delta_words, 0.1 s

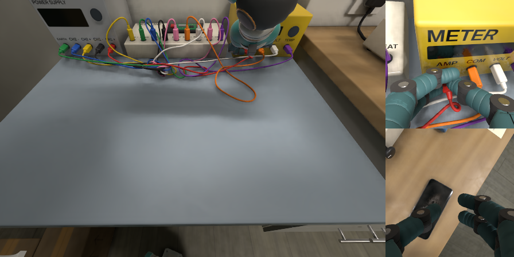R 519 -1 80, 34 94 2, 58 -20 -79, 19, tips 0 -19 146, 12 18 147, -12 17 147. L 146 193 413, 25 61 75, 97 -12 -22, 0, tips 0 5 143, 12 3 142, -12 -14 148. Base. Head 23 53. Camera 236, 0 80 60, 100 0 0

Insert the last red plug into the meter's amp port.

R down 1 away 1 tipaway 0 open 1t500500500i500500499m500500500 L right 1 up 1 away 6 tipleft 7t500474482i500514491m500531484 B500500500
